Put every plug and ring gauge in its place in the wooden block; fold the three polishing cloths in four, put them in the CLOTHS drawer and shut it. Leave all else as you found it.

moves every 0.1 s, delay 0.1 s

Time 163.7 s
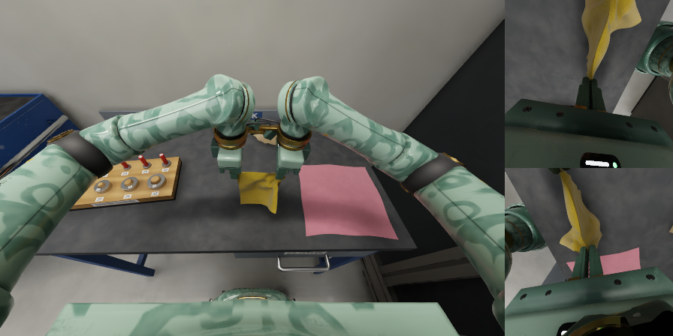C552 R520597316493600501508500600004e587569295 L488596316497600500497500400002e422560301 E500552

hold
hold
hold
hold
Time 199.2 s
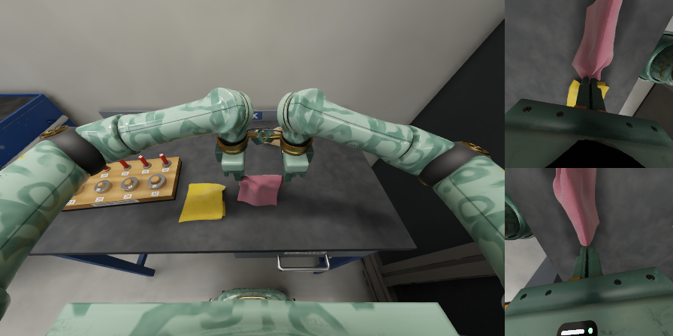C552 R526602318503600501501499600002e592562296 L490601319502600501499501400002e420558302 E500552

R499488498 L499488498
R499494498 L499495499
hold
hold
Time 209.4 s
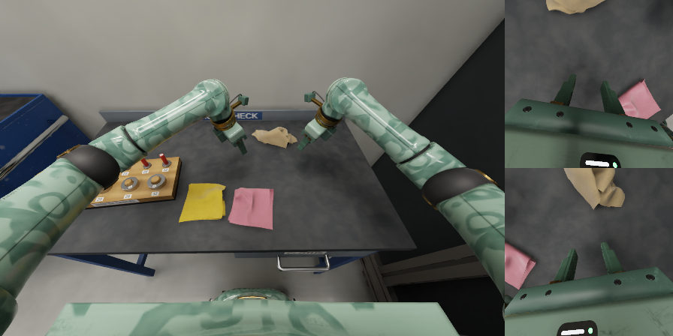C552 R549608359481596522574499567044e598572289 L490607356526595519559500419046e422567299 E500552

R514498529505513503500 L516496530505491495504
R511498523504510502500 L513496524504493496500
R508498516503507502500 L509497517503495497500
R504499508 L505498509502497498500
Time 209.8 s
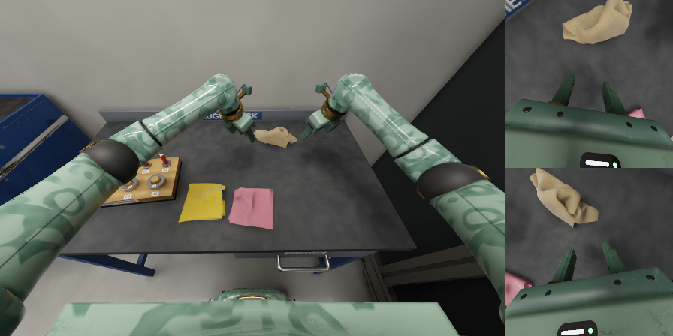C552 R556607372481593531586500551049e595570291 L497606370529592528569500428050e433565302 E500552

R501499502501501500500
hold
hold
hold
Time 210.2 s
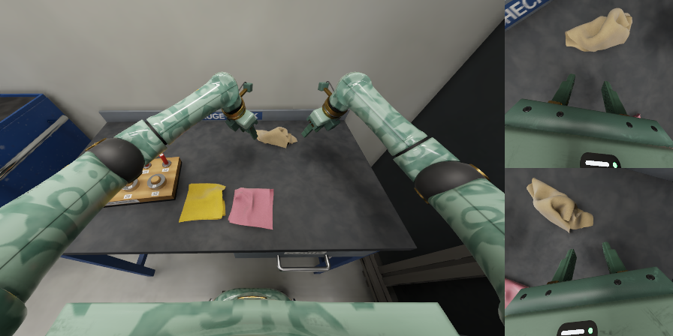C552 R557607374481593532587500549049e595570291 L498606371530591529570500429050e434565302 E500552

hold
B501499500
B505494500
B509488500
B513483500
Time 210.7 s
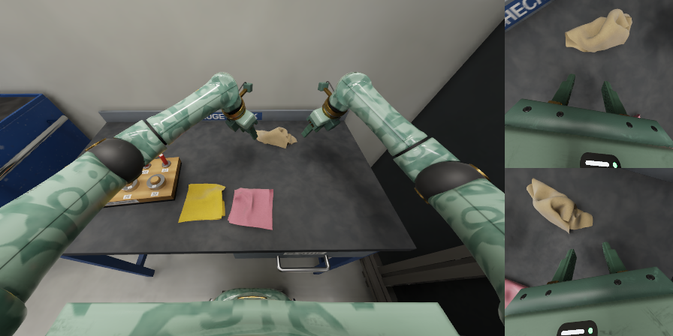C552 R557607374482593533587500549049e596570292 L498605371530591530570500429050e435565303 E500552

B516480500
B518478500
B517478500
B515480500
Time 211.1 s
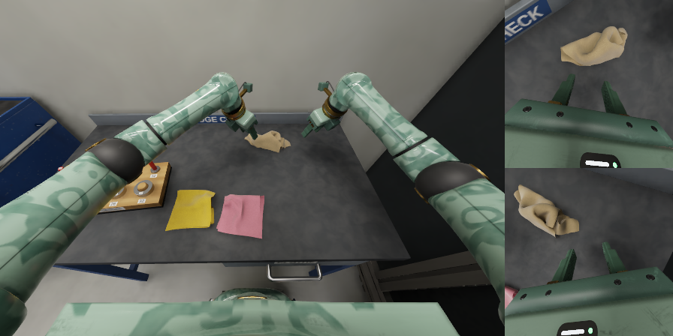C552 R557607374482593533587500549049e596570292 L498606371530591529570500429050e435565303 E500552

B513484500
B509489500
hold
hold
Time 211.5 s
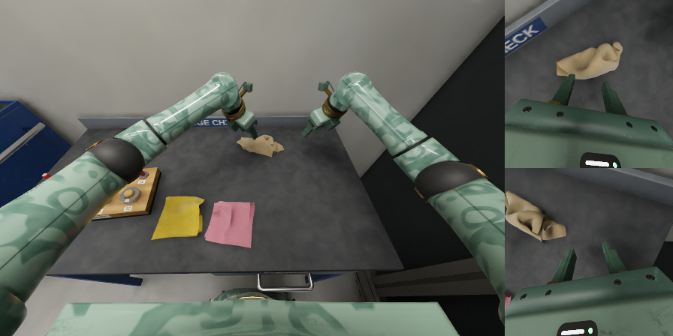C552 R557608374481593532587500550049e595570291 L498606371530591529570500429050e433565301 E500552

hold
hold
hold
hold
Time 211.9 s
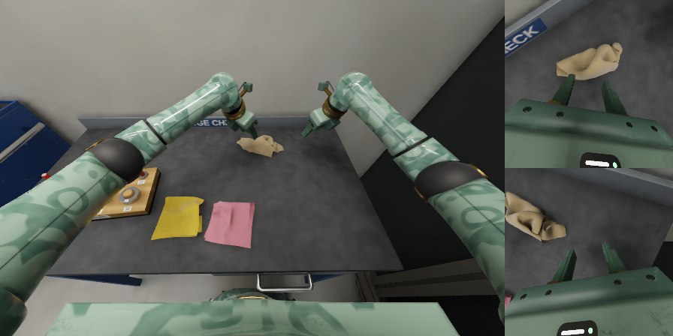C552 R557607374481593532587500550049e595570291 L498606371530591529570500429050e433565302 E500552

hold
L503502497499497501497
L507506496498493501500
L511509495498490502496
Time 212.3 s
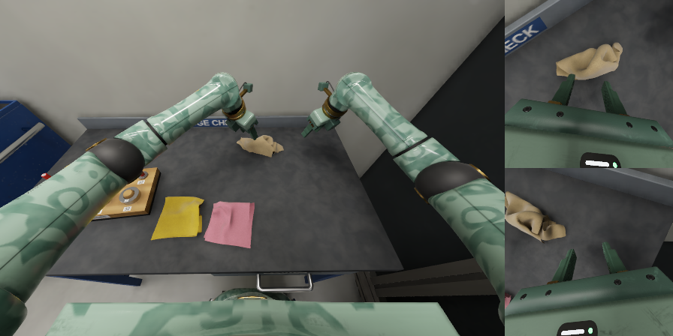C552 R557607374482593532587500550049e595570291 L499607371528591529573499431047e435565302 E500552

L513512494497489503493
L513514495497488503500
L514514497497488503496
L514516499497488503500
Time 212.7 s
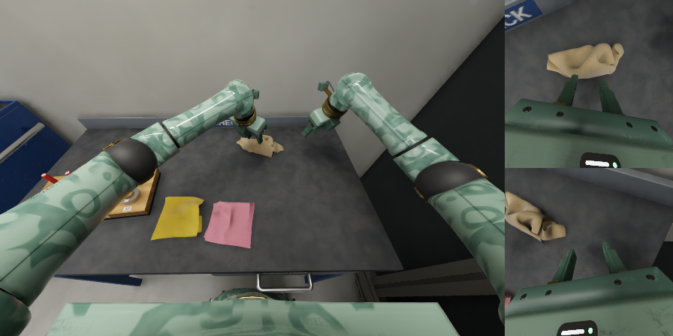C552 R557607374482593532587500549049e595570291 L504612369521593529582499443040e441566302 E500552

L514517501497488502497
L515518502497488501500
L515519503498489501500
L512516503498492501500
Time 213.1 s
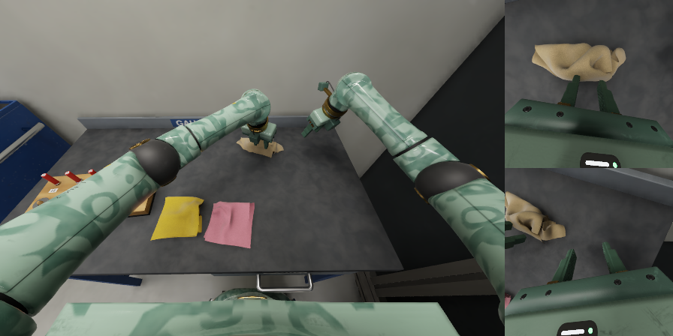C552 R557607374482593532587500549049e595570291 L510620369513595527591499460033e455565301 E500552

L508511502499494501497
L504505501500497501496
hold
L500499500500500500503
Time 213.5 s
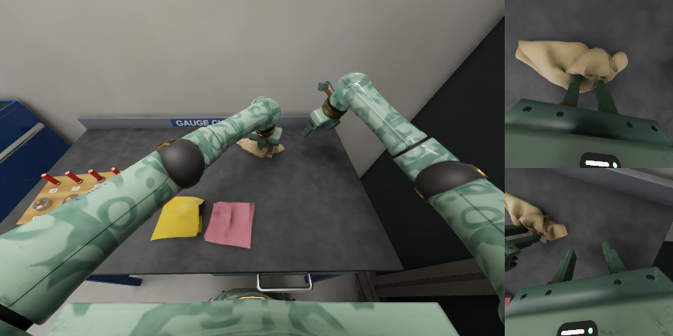C552 R557607374481593533587500549049e595570291 L514625370508596526595500468029e467562298 E500552

hold
hold
hold
hold
L500495498
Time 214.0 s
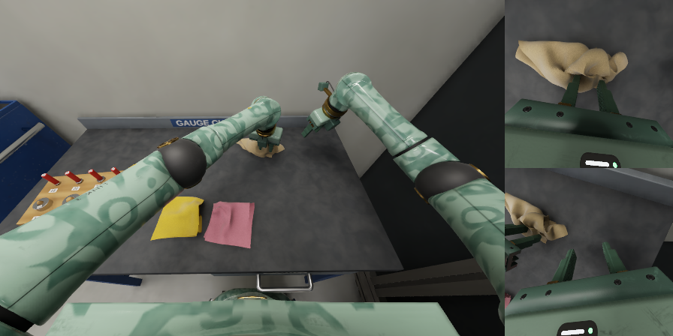C552 R557607374481593533587500550049e595570291 L514625370508596526595500468032e468562298 E500552

L500491496
L500492492499500500500
L501497488498500501500
L502500488498500501500
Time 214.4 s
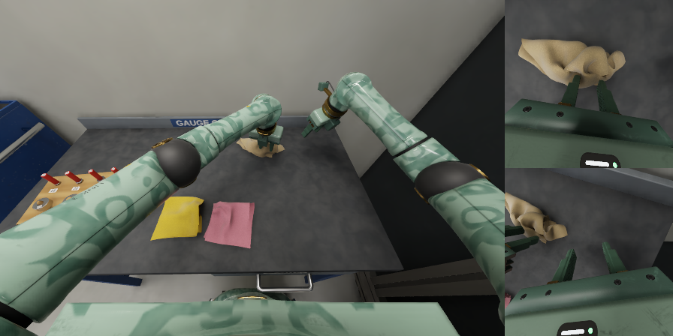C552 R557607374481593532587500550049e595570291 L514622368508596525595500468032e463564299 E500552

L502500490
L501500494499500500500
L500500497
hold
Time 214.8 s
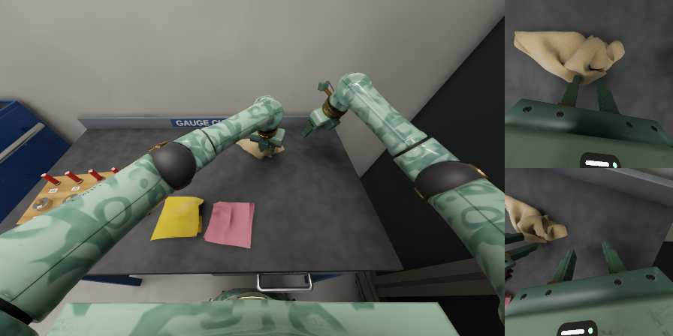C552 R557607374481593532587500550049e595570291 L515623365508597523595500469032e461565299 E500552

hold
L500493501
L500487501
L501490495501497500500
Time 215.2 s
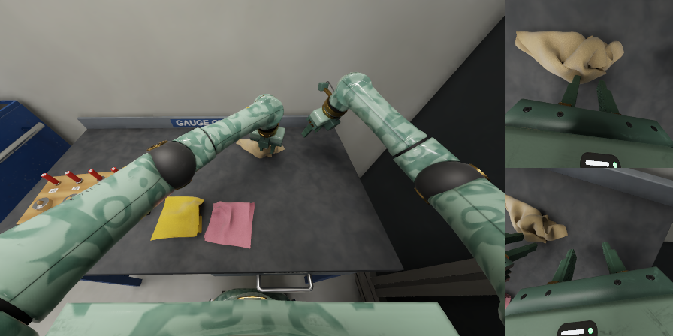C552 R557607374481593532587500550049e595570291 L515620365508597523595500468032e461564299 E500552

L501496489502494500497
L501501486502493499500
L501505485501494499500
L500512487501496500500
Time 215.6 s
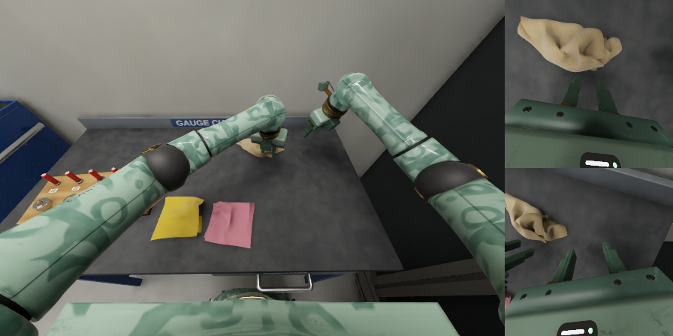C552 R557607374481593532587500550049e595570291 L515620360507596527597500477029e457567299 E500552

L500517490e495508498
L500516494
L499512498
L500506499
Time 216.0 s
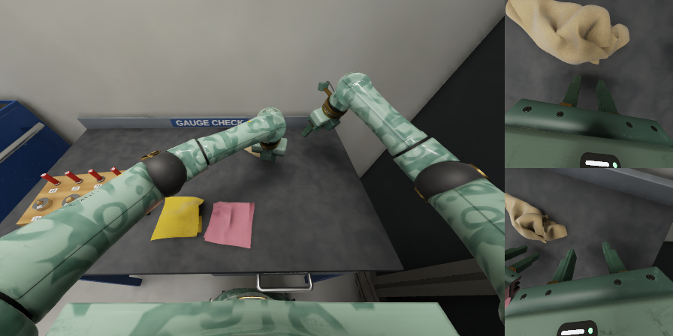C552 R557607374481593532587500550049e595570291 L515627357505596527598500479029e455571298 E500552

L500501499
hold
hold
L500499503
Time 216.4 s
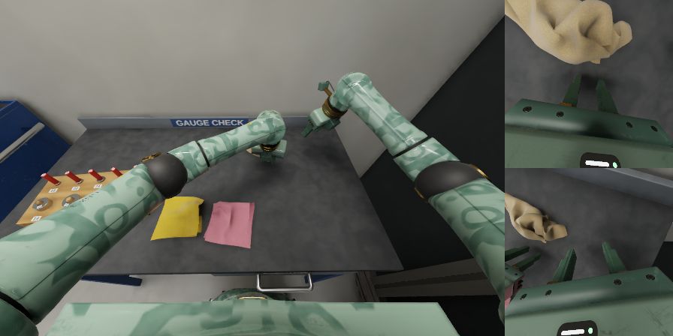C552 R557607374481593533587500550049e595570291 L515628357506596527598500479029e455571298 E500552

L499499507499499500500
L498498510499498500500
L498498511499498500500
L499499511499498500500
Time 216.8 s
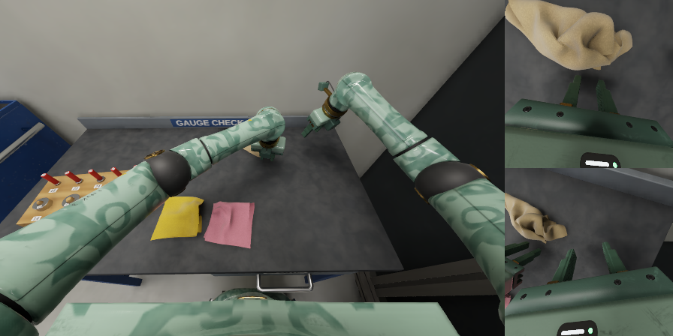C552 R557607374482593533587500549049e595570291 L515627361505597526598500481029e459569298 E500552

L499499510499498500500
Le506491502
L500499501e499490504
Le497489505
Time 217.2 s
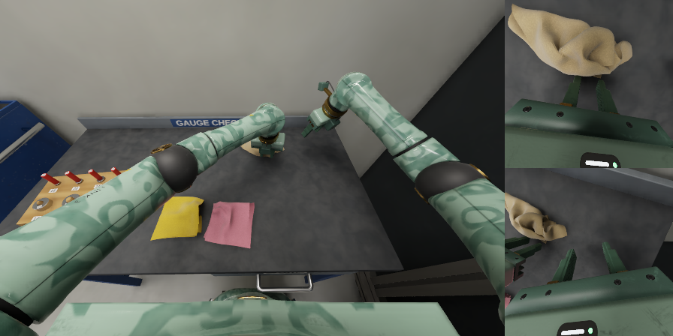C552 R557607374481593533587500550049e595570291 L514627364505597525598500483029e462565299 E500552

Le498490504
L499499502500499500500
L499499506500498500500
L501501508499498500500
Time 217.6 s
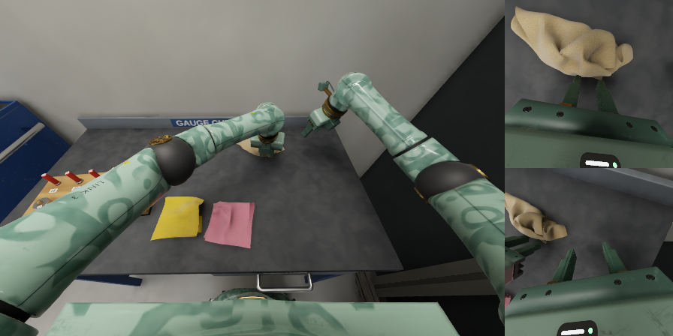C552 R557607374481593533587500550049e595570291 L514627365504597525599500484029e463562299 E500552

L500503508
L501506505
L500508504500500500497
L499507502501500500500e528496488
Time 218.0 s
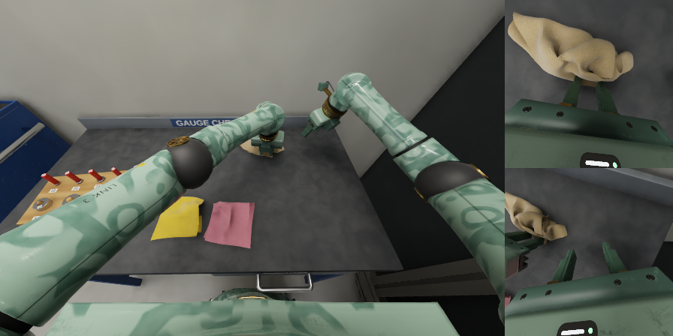C552 R557607374482593532587500550049e595570291 L514630368504597523599499485026e475560295 E500552

L500505500e514499493
L499504499
L499502500
hold
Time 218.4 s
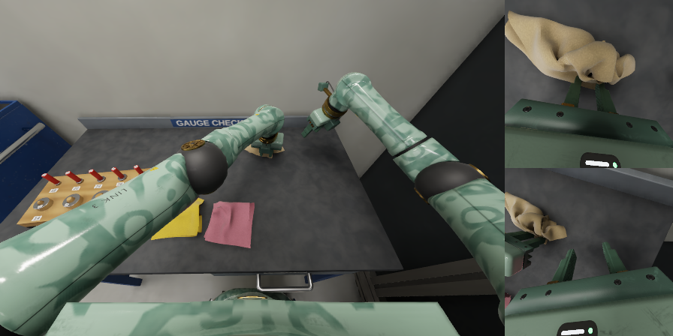C552 R557607374481593533587500550049e595571291 L514631368504597524599500485026e478559294 E500552

L499502500500499500503
hold
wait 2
L499502500500500500490
L499502500500500500490
